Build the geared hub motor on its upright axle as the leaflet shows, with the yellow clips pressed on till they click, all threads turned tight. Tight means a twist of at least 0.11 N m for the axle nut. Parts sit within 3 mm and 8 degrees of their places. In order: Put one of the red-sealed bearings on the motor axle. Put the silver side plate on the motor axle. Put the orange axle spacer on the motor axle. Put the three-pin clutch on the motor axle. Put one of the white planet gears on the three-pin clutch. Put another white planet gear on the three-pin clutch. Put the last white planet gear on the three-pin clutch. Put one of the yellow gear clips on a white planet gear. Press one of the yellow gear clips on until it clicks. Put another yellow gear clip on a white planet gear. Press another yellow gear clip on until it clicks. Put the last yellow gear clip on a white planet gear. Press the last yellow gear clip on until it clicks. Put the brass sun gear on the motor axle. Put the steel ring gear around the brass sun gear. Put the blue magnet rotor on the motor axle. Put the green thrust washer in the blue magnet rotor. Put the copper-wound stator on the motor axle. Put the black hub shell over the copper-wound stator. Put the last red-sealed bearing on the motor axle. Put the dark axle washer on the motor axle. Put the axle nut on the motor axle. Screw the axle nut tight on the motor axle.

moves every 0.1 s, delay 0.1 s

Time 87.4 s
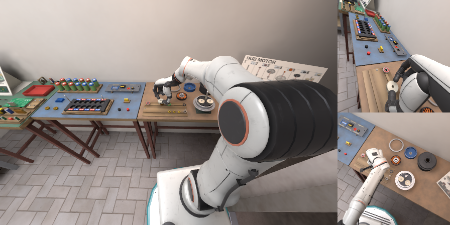C549 R489625383487598488428499570016t524540655i525591657m509564590r486560580l469559573e533533273 E491549

R549485514499484499500
R549485514499484499500
R549486513499485500500
R549488512499486500500
R551489511499488499500
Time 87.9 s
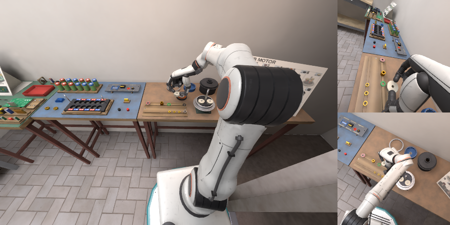C549 R515617390491599486411499546016t524540655i525591657m509564589r486561580l468559573e538536288 E491549

R552490511499492499500
R552491509498495499500
R551494506
R549498502
R544503497
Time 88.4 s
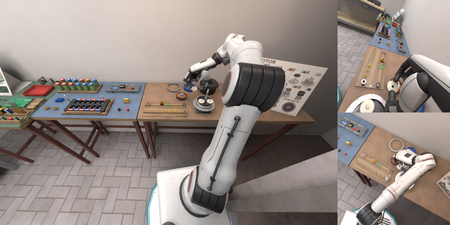C549 R542612396493599484406499534016t524540655i525591657m509564589r486561580l468559573e547542302 E491549

R535508492
R520513487
R509512488500500499500
R503506493
R500500498
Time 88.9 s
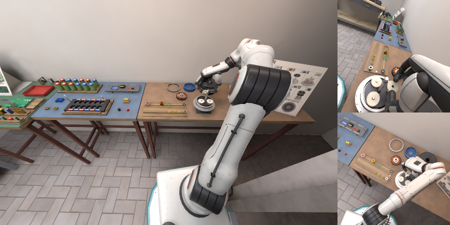C549 R558617392493598484406499534016t524540655i525591657m509564589r486561580l468559573e552544303 E491549

Rt501507498i501493497m500500499r500500499l501500499
Rt501505499i500495498
Rm500500501l501500500
Rt501505498r500500501
hold
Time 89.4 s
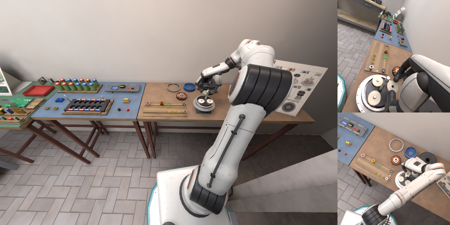C549 R558617392494598484406500534016t524540655i524591657m509564589r486561579l469559572e552544303 E491549

hold
R499499498
hold
hold
hold
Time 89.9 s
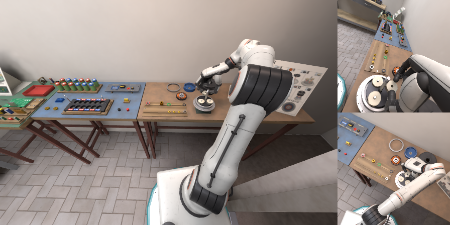C549 R557617392494599484406500534016t525540655i524591657m509564590r486561580l469559573e552544302 E491549

R501505500501500504500
R502510501503500508500
R502512501i501495497
R500508500t501506498i501494497
R499507499t501505498m500500499r499500499
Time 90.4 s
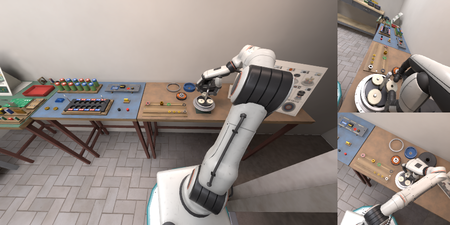C549 R558621392487598486406492534016t525540655i524590657m509564590r486561580l469559573e554545303 E491549

R500507498i501495498r499500500
R500509499t500505498m500499500
R500508499m500500501
R500505499
hold
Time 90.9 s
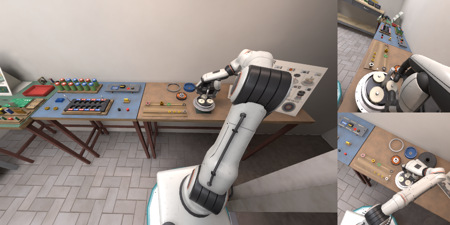C549 R558626392487598486406492534016t525540655i525590657m509564590r485561580l469559573e554545304 E491549

hold
Rt500502499i500498499
Rt500499500i500499500l500500501
Ri500501500l500500501
R499500499500500501500t500498500i500502500l500500499
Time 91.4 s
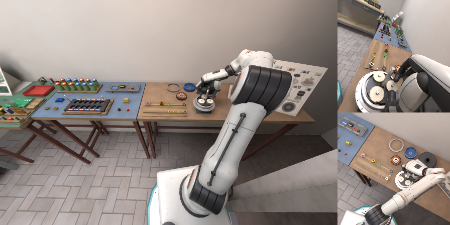C549 R558626392487598486406493534016t525540654i524590657m509564590r485561580l468559573e554545304 E491549

Rt500497500i500503500l501500499
R500499499t500497500i500503500
Ri499504500m500499504r500499502l501499502
Rt499500500m500499508r501497505l502496504
Rm500498510r500499504l500499506
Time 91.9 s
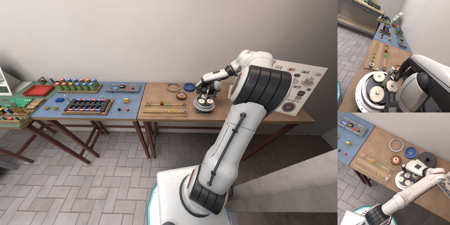C549 R558626392486598486406492534022t525536654i524595657m509563593r485560582l469558574e554545304 E491549

Rm500500508r500498509l501499504
R499497499m500500506
R500492499r500499507l501500502
R500491499m499500502r500500503l500500502
Rr500500502l500500502
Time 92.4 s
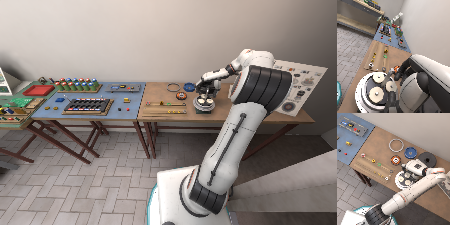C549 R558624392486598486406492534021t524537654i524596657m509562604r486557592l469556580e554545304 E491549

Rm500500501l500500502
Rl501500502
R500499499l501500502
R498495501500501500500t501506500i501494499l501499503
R495490506500502499500t501510500
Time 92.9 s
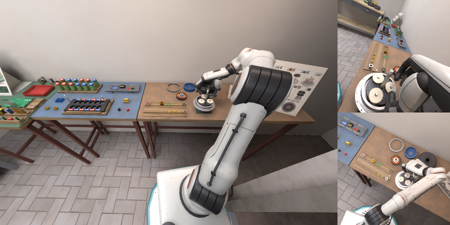C549 R558623392486598486406492534021t524537654i524596657m509562605r486557594l469556583e554545304 E491549

R486489510499505499500i501495500
R471492513498509499500t500501500i501495500
R459497509498512499500i500495500
R455503500499514499500t500499500
R455507489499515500500t500503500
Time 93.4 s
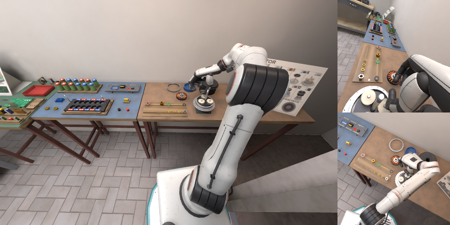C549 R544620397486598484412495548009t525544655i525587657m509562605r486557594l470555585e549543302 E491549

R457510480499516500500t500501499i500498499l500500499
R461513472499516500500t500503498i501495498m500500497r500500497l501501497
R466515465498516500500t499500500i500499500m500500501r500501500l501500500
R472518461498515500500t500503499i500497499m500500499r500500499l501500499
R477521459498515501500t500500501i500502501m500500502r500500502l500500502
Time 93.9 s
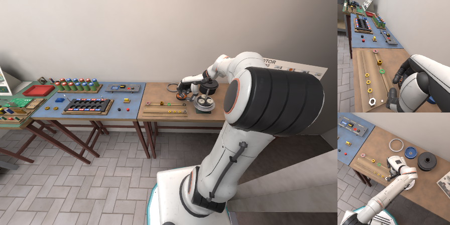C549 R523627385482597484430499571005t524547654i525585656m509562604r486557593l470556584e539534282 E491549

R483522464498513501500t500500501r500500501l500500501
R491521476498509500500
R496517487499505500500
hold
R500501499
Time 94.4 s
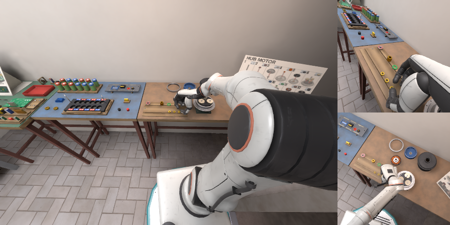C549 R516638371479597485444500583005t524547655i526586656m509562605r486557594l470556585e534532265 E491549

R500499500500500500500
R500499500
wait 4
R501500500
hold
R500500500
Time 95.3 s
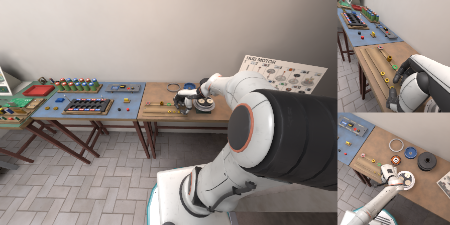C549 R517638371479597485444500583005t524547655i526586656m509562605r486557594l470556585e534532265 E491549

hold
hold
R500504501
R499508502
R499509502
R500507500
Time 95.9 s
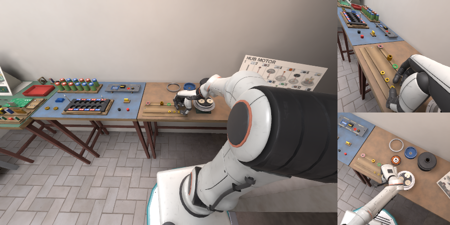C549 R516640372479597485444500583005t524547655i526586656m509562605r486557594l470556585e534532267 E491549

hold
R500501500
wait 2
Rt500503500i500497500
Rt500505500i500495500
Rt500505500i500495500
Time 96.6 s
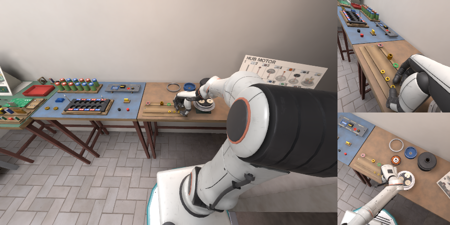C549 R516642372479597485444500583003t524549655i526584657m509562605r486557594l470556585e535532268 E491549

Rt500504500i500495500
Rt500503500i501495500
Rt500499499i500499499
Rt501502498i501497498m500500497r500500497l500500498
Rt501505497i501495497m500499495r500500496l501500496
